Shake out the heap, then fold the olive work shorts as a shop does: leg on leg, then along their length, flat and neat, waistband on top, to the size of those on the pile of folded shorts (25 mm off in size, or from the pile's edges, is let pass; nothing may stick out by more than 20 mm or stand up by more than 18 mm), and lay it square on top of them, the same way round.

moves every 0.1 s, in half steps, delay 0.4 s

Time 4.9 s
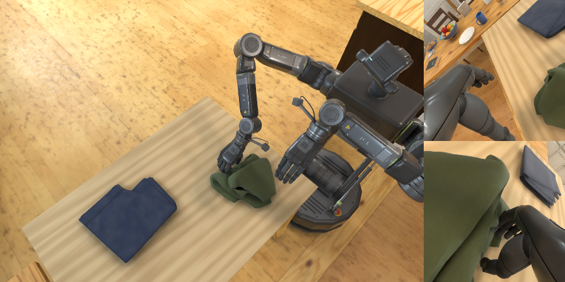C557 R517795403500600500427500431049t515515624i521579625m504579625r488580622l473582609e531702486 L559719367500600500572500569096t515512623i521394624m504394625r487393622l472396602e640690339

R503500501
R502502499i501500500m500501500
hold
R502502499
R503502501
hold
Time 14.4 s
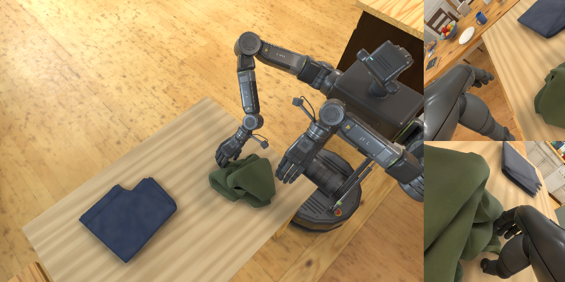C557 R514796410492600494419490442050t514514624i521579626m504579626r488580622l473581609e531707493 L559719367500600500572500569096t515512623i521394624m504394625r487393622l472396602e640690339

R500506500503500498500i500494500r500495500
R501504502502500499500t501505500i500495500m500494500r500495500l500496500
Rt501505500i500494500m500494500r500495500l500496500
R501504502t501506500i500494500m500494500r500495500l500496500
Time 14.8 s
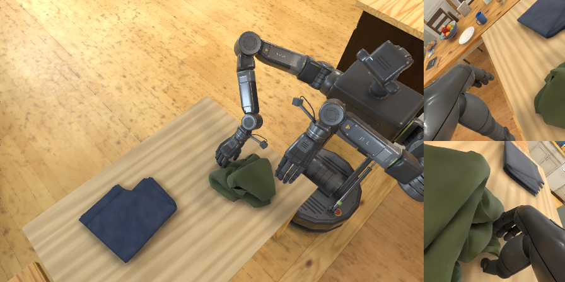C557 R514796410495600496419494442045t514515624i521574626m504575626r488575622l473578609e531705492 L559719367500600500572500569096t515512623i521394624m504394625r487393622l472396602e640690339

Rt501505500i500494500m500494500r500495500l500496500
Rt501506500i500494500m500494500r500495500l500495500
Rt501506500i500494500m500494500r500495500l500495500
Rt500506500i500493500m500494500r500495500l500494500
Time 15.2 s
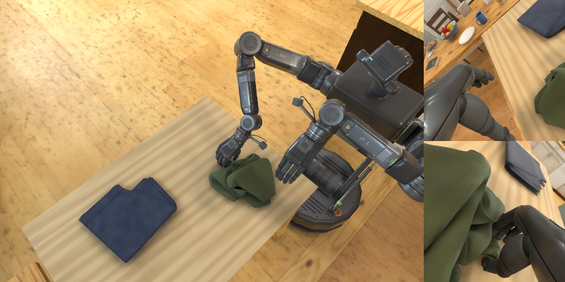C557 R514796410496600497419495442036t514517624i521567626m504568626r488568622l472572609e531705491 L559719367500600500572500569096t515512623i521394624m504394625r487393622l472396602e640690339

Rt500506500i500493500m500494500r500495500l500494500
Rt500506500i500493500m500494500r500495500l500494500
Rt500506500i500492499m501494500r500495500l500494500
Rt500507499i500491498m501493499r500495500l500494500
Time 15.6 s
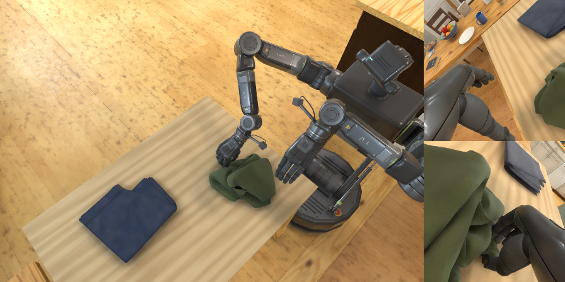C557 R514796410496600497419495442024t515522624i521561626m504561626r488562622l472566610e531705491 L559719367500600500572500569096t515512623i521394624m504394625r487393622l472396602e640690339

Rt500508500i499491498m500493499r500495500l500494500
Rm500494499r500494500l500494500
Rt500502499m500494499r500494500l501494500
Rt501519494i499490496m501494497r500495500l501495500
